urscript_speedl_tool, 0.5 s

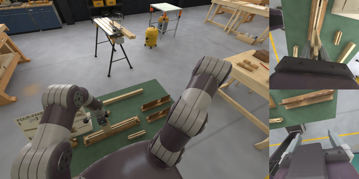R 334 668 396, 0 100 0, 91 0 41, 94. L -222 738 329, 0 100 0, -40 0 91, 28. Base. Camera 1693, 0 75 66, 100 0 0

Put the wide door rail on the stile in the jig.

speedl(in_tool([0.001, 0.000, 0.000, 0.00, 0.00, 0.00]), a=5) # right
rq_move(0) # right
speedl(in_tool([-0.002, 0.000, -0.004, -0.01, 0.00, 0.00]), a=5) # left
rq_move(108) # left
set_base([0.000, 0.000, 0.000])
